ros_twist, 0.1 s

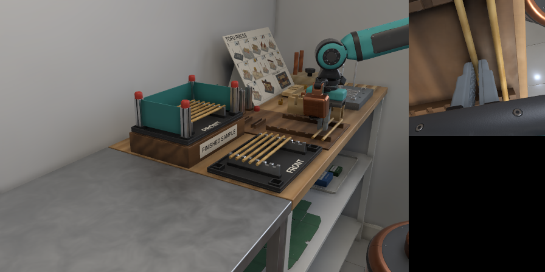R 431 241 31, 0 0 -100, -98 -21 0, 7. Base. Camera -117 1295 439, 67 -65 -36, -70 -71 -1

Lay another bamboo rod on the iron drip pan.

twist: {linear: {x: 0.000, y: 0.001, z: 0.039}, angular: {x: 0.00, y: 0.00, z: 0.00}}
gripper: {position: 0.000}
cmd_vel: {linear: {x: 0.000, y: 0.000}, angular: {z: 0.00}}
